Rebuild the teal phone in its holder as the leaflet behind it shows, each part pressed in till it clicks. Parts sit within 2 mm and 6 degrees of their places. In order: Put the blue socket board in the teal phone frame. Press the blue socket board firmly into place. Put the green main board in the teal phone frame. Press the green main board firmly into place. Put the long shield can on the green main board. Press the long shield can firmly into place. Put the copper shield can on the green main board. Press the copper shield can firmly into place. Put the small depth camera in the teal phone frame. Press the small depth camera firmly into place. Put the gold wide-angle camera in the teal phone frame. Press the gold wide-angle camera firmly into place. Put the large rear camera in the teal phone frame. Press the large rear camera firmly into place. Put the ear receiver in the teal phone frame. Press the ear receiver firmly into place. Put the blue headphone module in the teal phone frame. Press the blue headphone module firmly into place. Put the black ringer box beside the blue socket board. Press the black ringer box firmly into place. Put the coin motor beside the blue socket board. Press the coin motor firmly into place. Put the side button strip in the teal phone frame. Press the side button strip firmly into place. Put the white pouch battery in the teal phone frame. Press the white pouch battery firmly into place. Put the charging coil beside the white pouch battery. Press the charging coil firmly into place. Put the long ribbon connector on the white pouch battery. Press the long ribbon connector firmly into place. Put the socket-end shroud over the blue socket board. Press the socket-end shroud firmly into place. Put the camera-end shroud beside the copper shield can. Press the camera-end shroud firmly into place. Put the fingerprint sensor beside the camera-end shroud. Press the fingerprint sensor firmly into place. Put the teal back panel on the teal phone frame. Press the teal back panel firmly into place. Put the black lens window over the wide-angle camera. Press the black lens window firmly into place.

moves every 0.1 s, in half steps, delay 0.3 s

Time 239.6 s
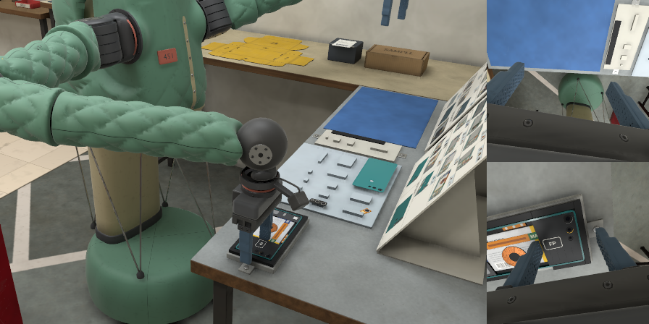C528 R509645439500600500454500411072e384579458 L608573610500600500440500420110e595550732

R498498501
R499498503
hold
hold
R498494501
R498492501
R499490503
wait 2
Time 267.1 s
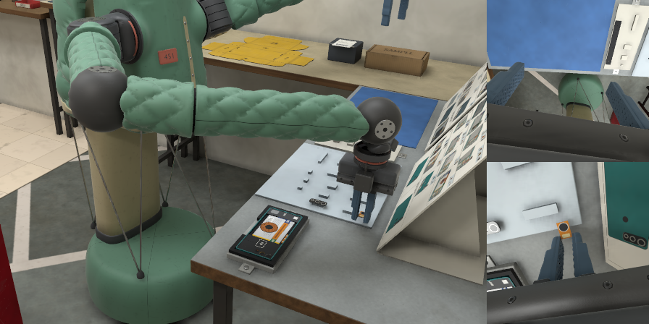C528 R564643464500600500589500455013e437579463 L608573610500600500440500420110e595550732

R485484495
R468472489
R441464474e457488490
R413466463500502500500
R394472451
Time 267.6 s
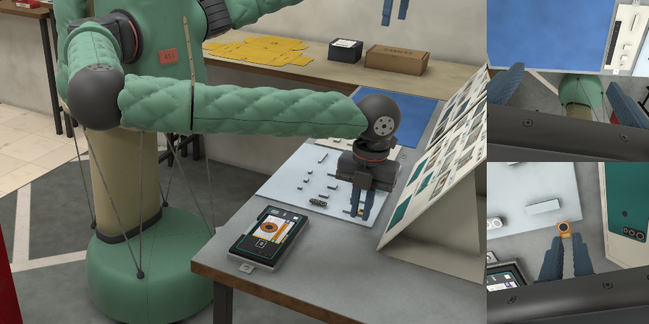C528 R562640463500600500589500455013e436578462 L608573610500600500440500420110e595550732

R385482447
R380492445501502502500
R385500450e408510494
R395508452500502500500e413508498
R405514456
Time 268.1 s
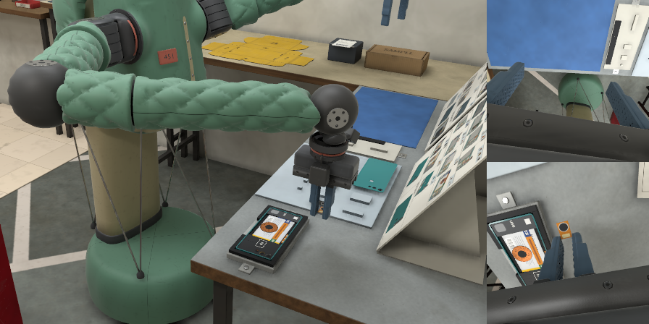C528 R537634452500600500589500454013e413576458 L608573610500600500440500420110e595550732

R425518467
R448520479
R470522488
R483522494
R491518501
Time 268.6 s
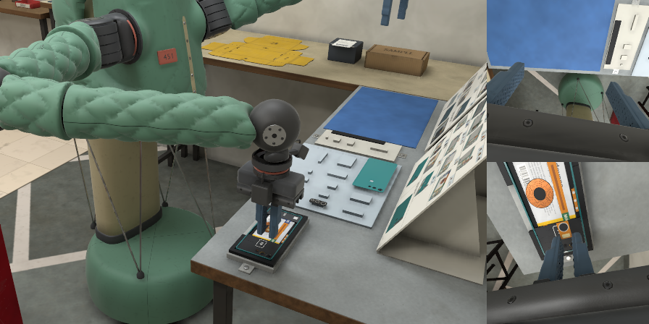C528 R512639440500600500588500453013e386580458 L608573610500600500440500420110e595550732

R497512502500502500500
hold
R501500502
hold
hold
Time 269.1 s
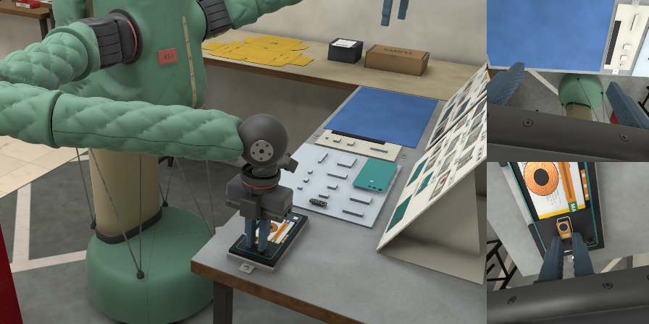C528 R510643439500600500588500452013e384581458 L608573610500600500440500420110e595550731

hold
hold
R499494503
R500494504
hold
R502496503
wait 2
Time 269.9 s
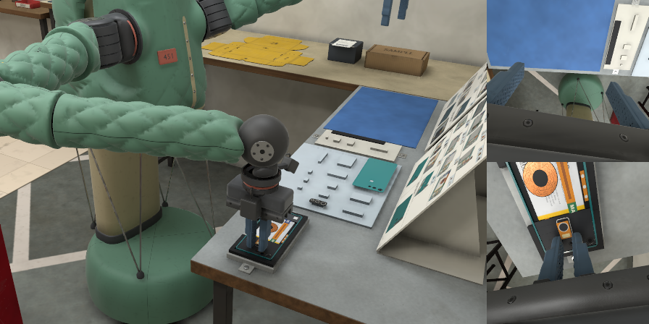C528 R510643439500600500588500452013e384581458 L608573610500600500440500420110e595550732

R497498502
hold
R499500503
hold
R499500503
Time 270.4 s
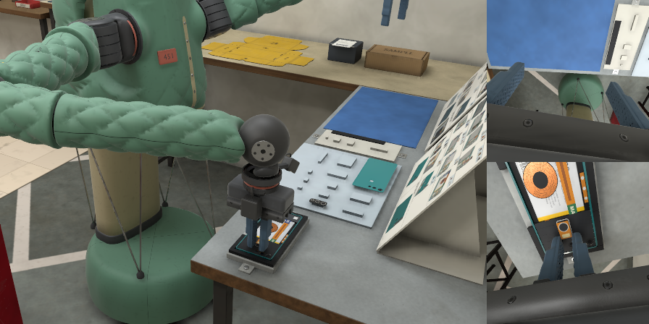C528 R510644440500600500588500452013e384581458 L608573610500600500440500420110e595550732

R498498501500500500504
R498498501
hold
R499492503
R499488503
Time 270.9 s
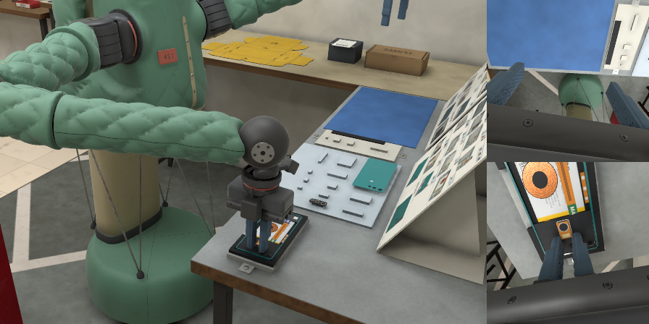C528 R510644440500600500588500452013e384582458 L608573610500600500440500420110e595550732

R499488503
hold
hold
hold
R507496517500498500483
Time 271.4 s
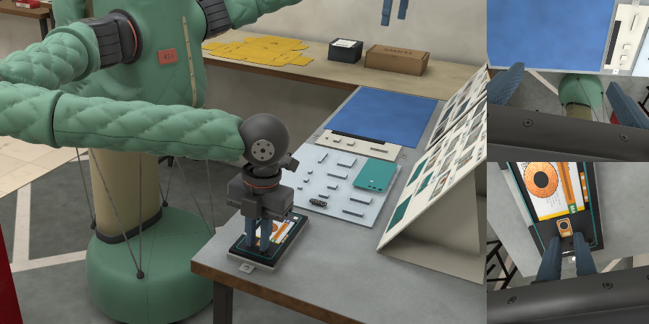C528 R510643440500600500588500452017e384581458 L608573610500600500440500420110e595550732

R514498529500496500500
R511500523500496500500
R503504510
R499508503
R498510501
R498516501
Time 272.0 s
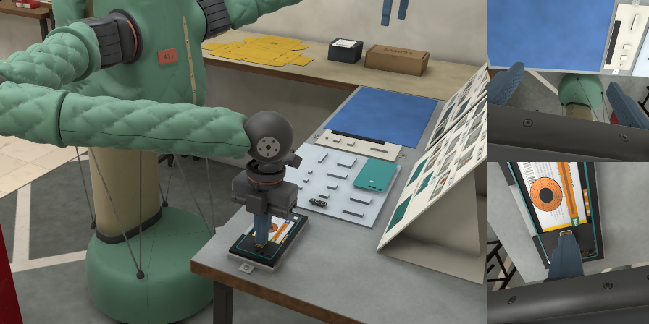C528 R512643443500600500589500454000e386582458 L608573610500600500440500420110e595550731

R498520501e513500499
R498520501e513500499
Re515508498
hold
hold
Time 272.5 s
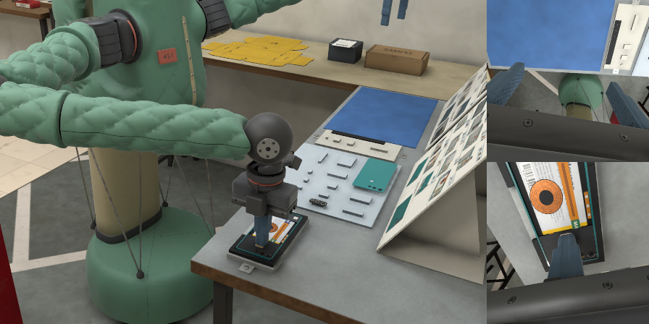C528 R512644444501600500589499454000e386581458 L608573610500600500440500420110e595550731

R499502503
R505484509500500500540
R529464534500500500540
R555452563500500500540
R575456584500500500540e585478499
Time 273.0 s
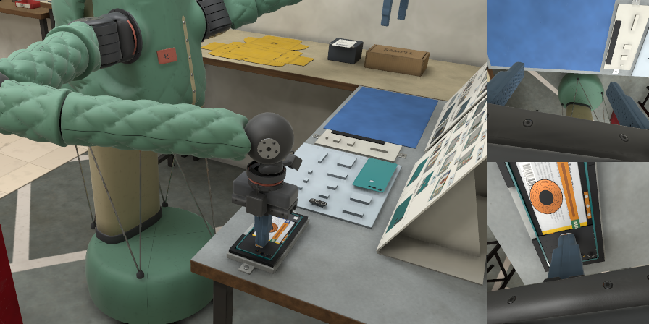C528 R512644444500600500589500454000e387581458 L608573610500600500440500420110e595550731

R586468591500500500540e598482501
R589478592499500498530e604486504
R590484593e606490507
R587488593e611496511
R589490596e614494517
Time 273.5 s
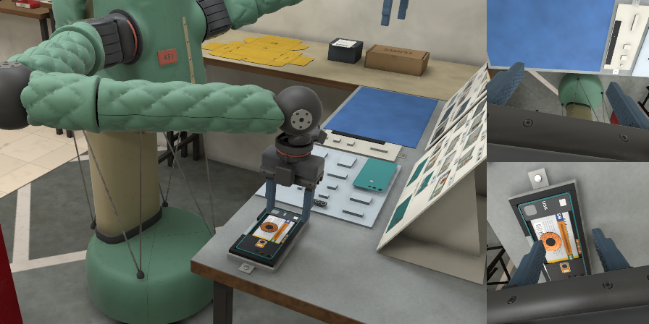C528 R527636459500600500589500454074e401577458 L608573610500600500440500420110e595550732

R588496594
R588498594
R588500590
R585506589e616500536
R585510589
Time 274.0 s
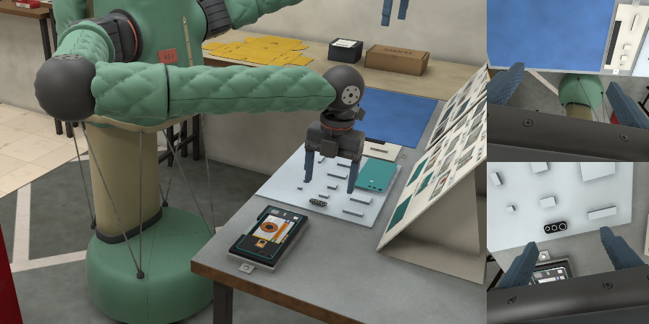C528 R551634484500600500589500454083e427574461 L608573610500600500440500420110e595550732

R582512589
R571516577
R557518562
R541520543
R525518527
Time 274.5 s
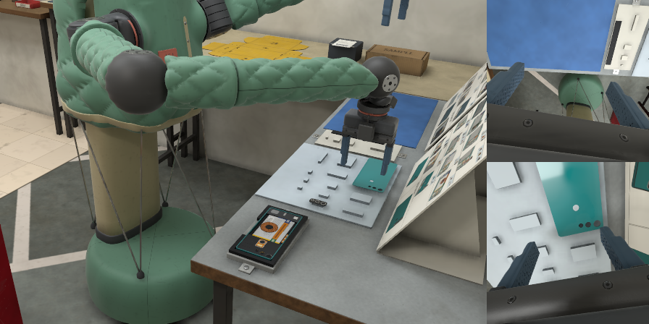C528 R575636508500600500589500454083e454573470 L608573610500600500440500420110e595550732

R512510516
hold
hold
hold
R497498499
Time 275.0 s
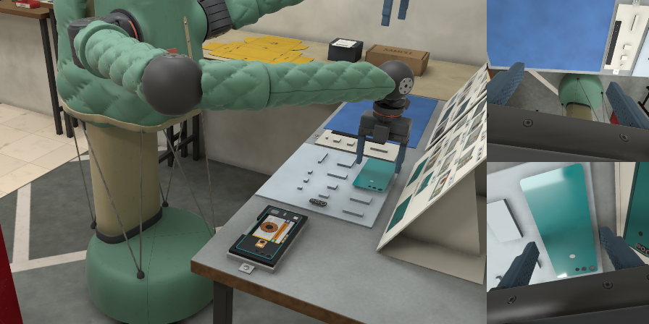C528 R586641519500600500589500454083e466576475 L608573610500600500440500420110e595550731

hold
R495500496
hold
hold
hold
R496510500500498500500
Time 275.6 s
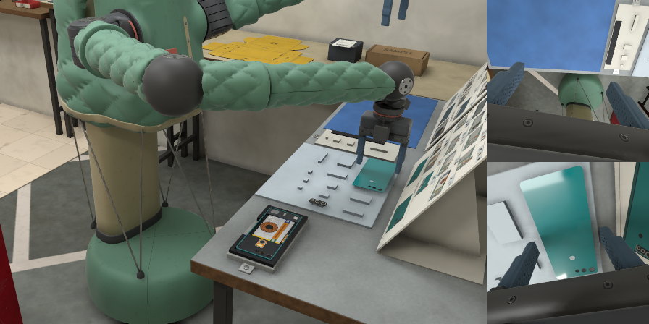C528 R586641519500600500589500454083e466576475 L608573610500600500440500420110e595550732

R494522501
R494524501
R498514501
R498508501
hold
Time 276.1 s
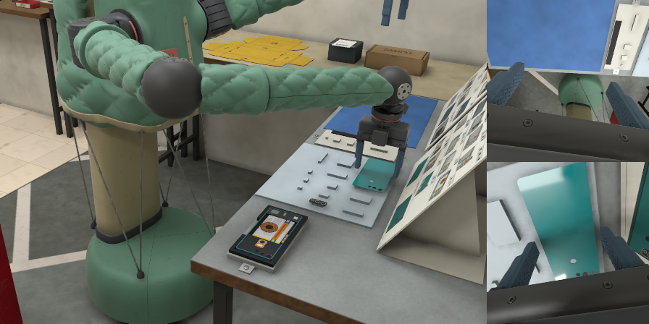C528 R585645518500600500589500455083e466578475 L608573610500600500440500420110e595550732

hold
R497496499500500500497
hold
hold
R497496499500500500497
hold
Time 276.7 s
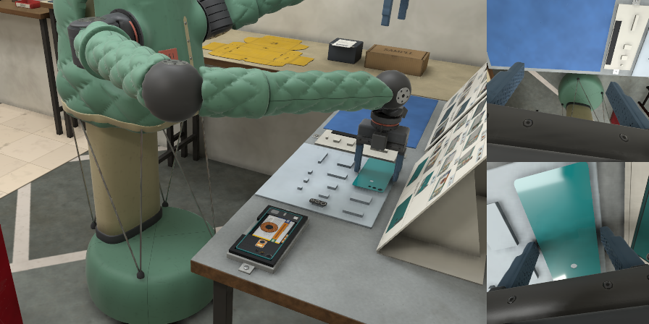C528 R585647519500600500589500455083e466579475 L608573610500600500440500420110e595550732

R497498499500500500497
hold
R497498499500500500497
hold
hold
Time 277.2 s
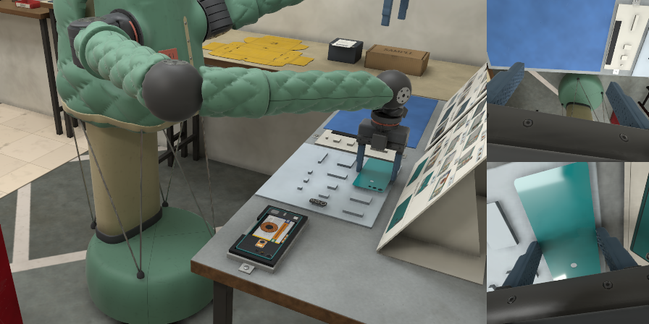C528 R585647518500600500589500455074e466579475 L608573610500600500440500420110e595550732

R498496501
R498492501
R497486499
R497478499
R496474500e511488507
R497474502e511490507
R498476501
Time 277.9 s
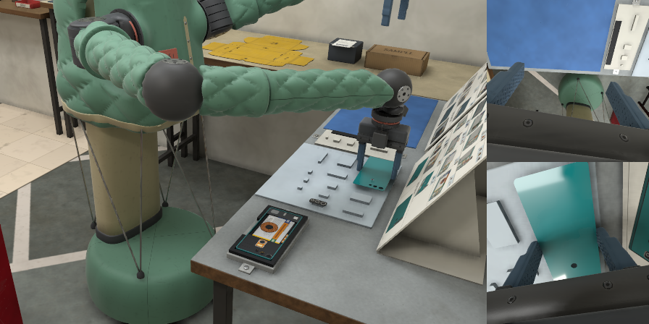C528 R585645518500600500589500455073e466578475 L608573610500600500440500420110e595550732

hold
hold
R497498499
hold
hold
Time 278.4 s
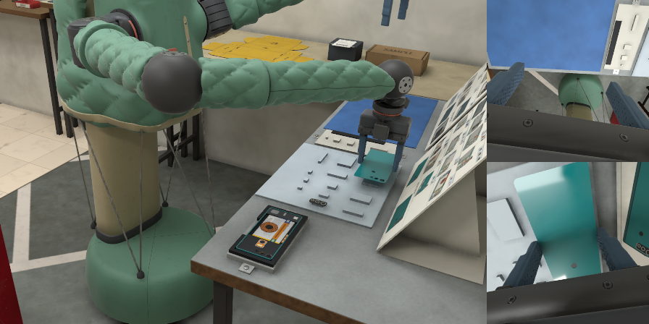C528 R585641519500600500589500455073e466575475 L608573610500600500440500420110e595550732

hold
hold
R497496499
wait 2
R484486489
R468478473
R444472447
R424476429
R410478414
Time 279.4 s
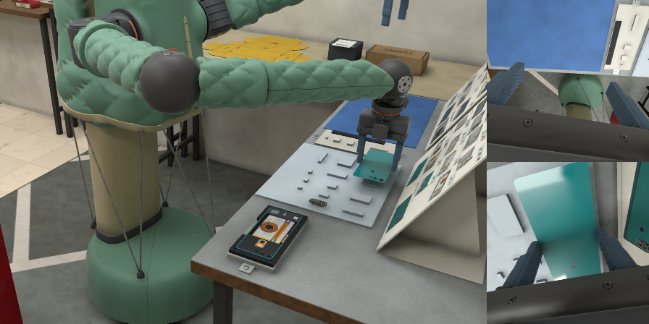C528 R583639517500600500589500455073e465575475 L608573610500600500440500420110e595550731

R405484410e407500464
R404488408
R403492411
R401496407
R399500404e400510480
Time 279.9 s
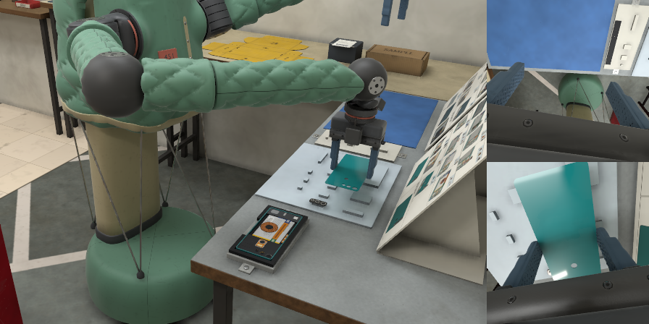C528 R562634496500600500589500455073e442573465 L608573610500600500440500420110e595550732

R401504407
R401504407
R408508415
R415512422e428518496
R434516439e451512499
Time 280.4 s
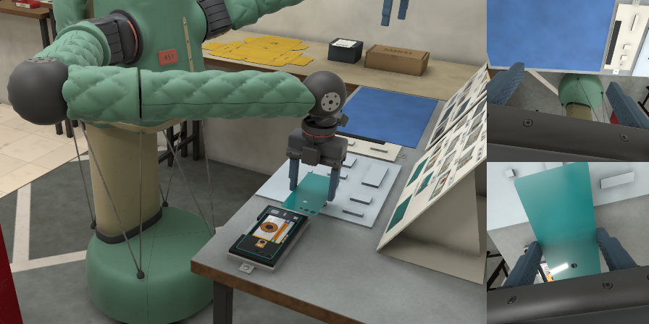C528 R537635472500600500589500455073e413575458 L608573610500600500440500420110e595551732

R449516453e465510500
R467518471
R481518483
R489518493
R497514499
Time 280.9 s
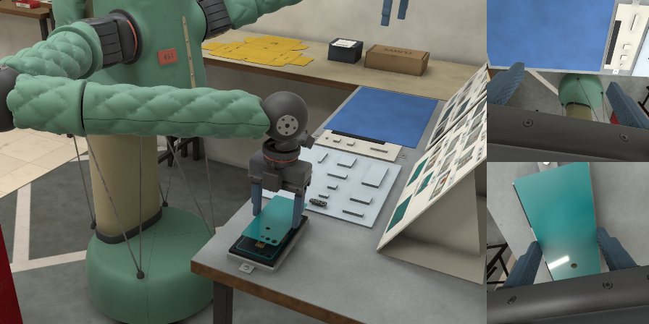C528 R519639455500600500589500455073e393578458 L608573610500600500440500420110e595550732

R499506503
hold
hold
hold
hold
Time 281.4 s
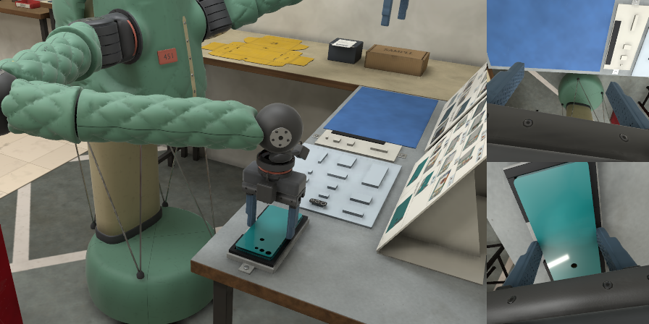C528 R517643453500600500589500455073e390580458 L608573610500600500440500420110e595550731

hold
R502496503
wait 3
R498498501500500500496
R497498502500500500509
R497500502
R498500501
hold
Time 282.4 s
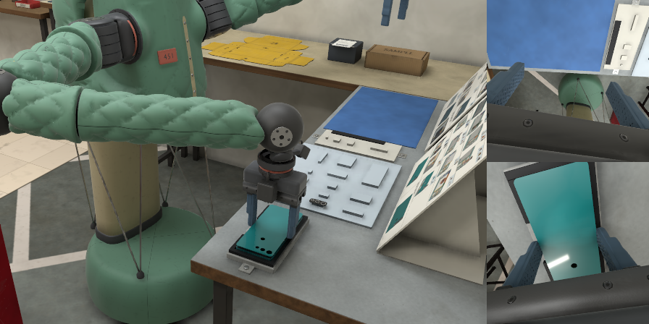C528 R517643453500600500589500455073e391580458 L608573610500600500440500420110e595550732

R499498503
hold
R498498501500500500510
R498498501500500500504
hold
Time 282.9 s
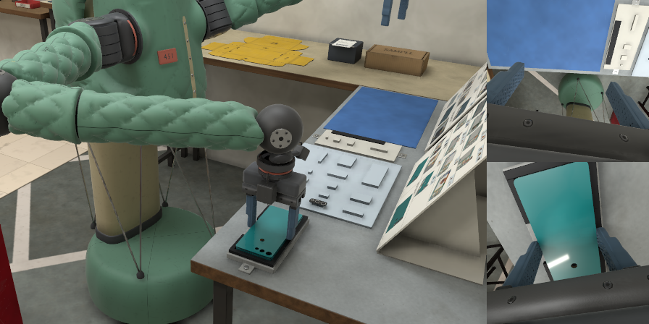C528 R517644453500600500589500455073e390581458 L608573610500600500440500420110e595550732

hold
hold
R499490503
R499486503
R498488501
hold
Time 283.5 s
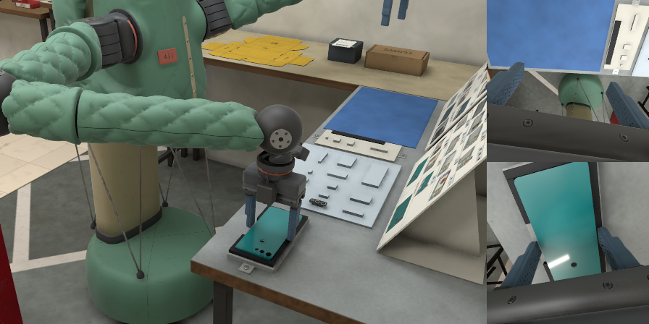C528 R517644453500600500589500455077e390581458 L608573610500600500440500420110e595550732

hold
hold
R501496502500502500460
R502498503500502500460
R500498504499500498460
R499498503499500498460
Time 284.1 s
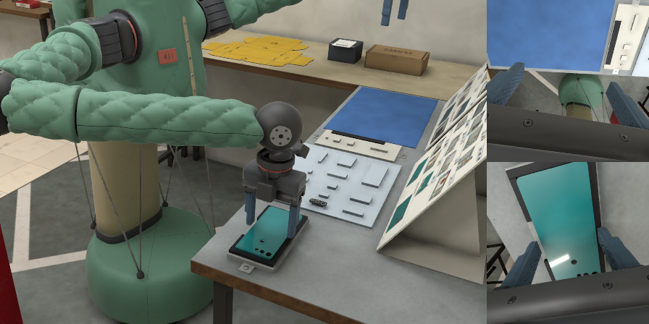C528 R517643453500600500589500455077e390580458 L608573610500600500440500420110e595550732

R498496501500500500470
hold
R499500503
R499506503
R498512501
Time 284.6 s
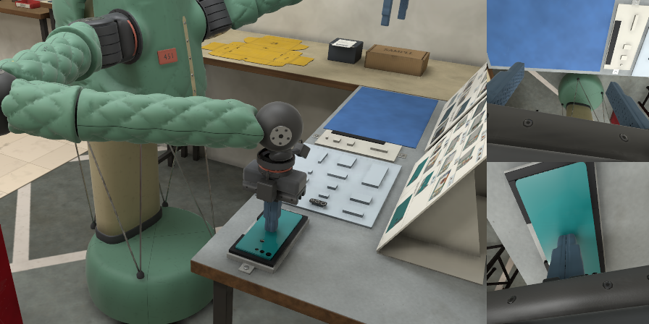C528 R517643453500600500589500454000e390580458 L608573610500600500440500420110e595550732

R498514501
R498522501
R498528501
R498530501
hold
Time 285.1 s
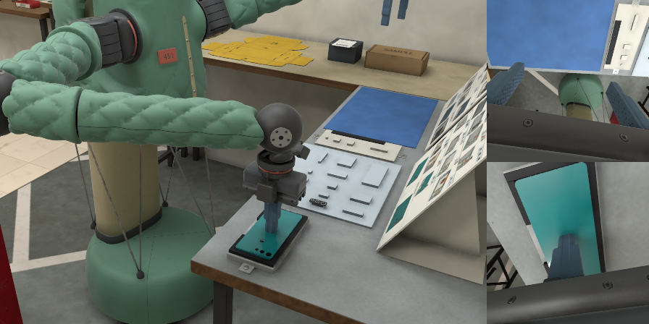C528 R517644453500600500589500454000e390581458 L608573610500600500440500420110e595550732

hold
hold
R498532501
R498536501
hold
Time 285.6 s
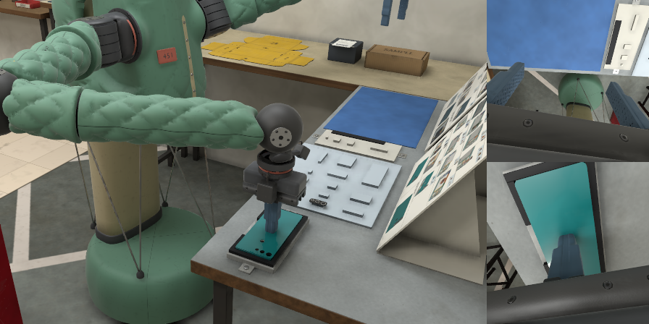C528 R517644453500600500589500454000e391581457 L608573610500600500440500420110e595550731

R498534501
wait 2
R498518501
R500498504500500500540
R517472520500500500540e523484500
R536450542499500498540
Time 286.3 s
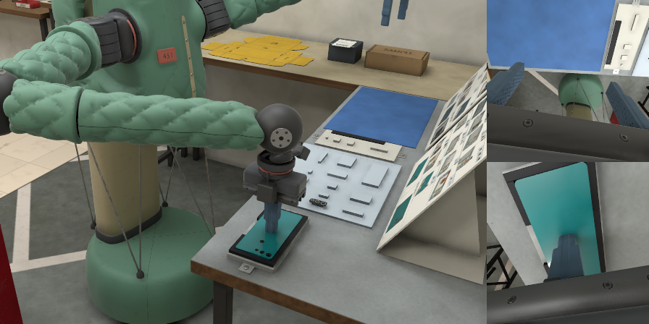C528 R517644453500600500589500454000e391581457 L608573610500600500440500420110e595550731

R557444569499500498526
R568462585
R576484590e600488504
R576500585e599492507
R563512572e586502508
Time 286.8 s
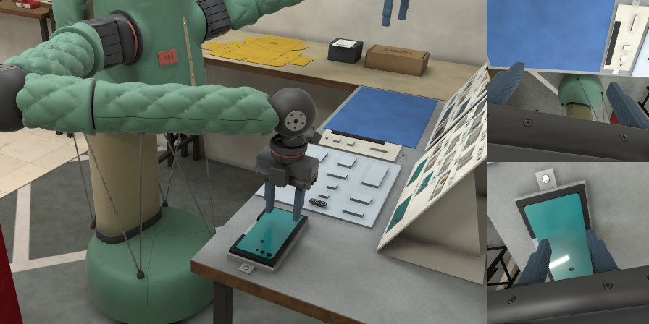C528 R525637461500600500589500454048e398578457 L608573610500600500440500420110e595550731

R551518558e572508509
R533522541
R521522527
R507514512
R500506504
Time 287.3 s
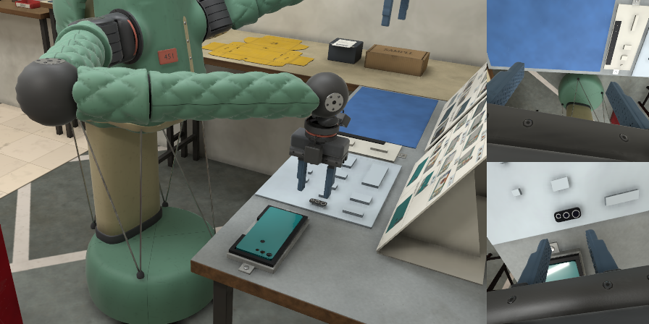C528 R542638481500600499589500454048e417575459 L608573610500600500440500420110e595550731

hold
hold
hold
hold
R496498498
